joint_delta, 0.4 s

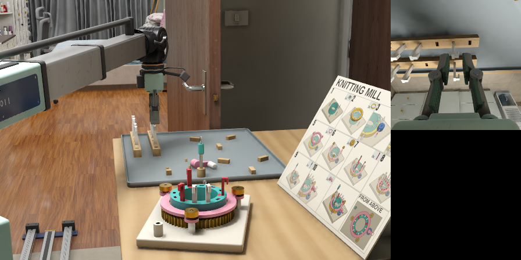R joints -21 94 213 213 0 -94 60, 878 309 107, 0 -1 -100, -64 -77 1, 21. Torso joints 666. Base. Camera -260 -863 479, 72 64 -24, 66 -75 -1

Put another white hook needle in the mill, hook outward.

R500487499499500513500500 B500500500
